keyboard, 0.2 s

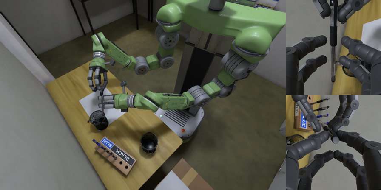R -242 522 415, 0 41 -91, -24 -89 -40, 8, tips 18 -13 146, 18 11 147, -18 6 146, -18 -6 146. L -217 557 365, -93 29 23, 37 69 61, 20, tips 18 18 146, 18 -18 146, -18 -18 146, -18 18 146. Base. Camera 805, -3 82 58, 100 4 0

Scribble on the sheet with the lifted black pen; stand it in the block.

R> x8 L> w1 x2 thumb 0 -2 0 index 0 3 0 middle 0 3 0 ring 0 -3 0
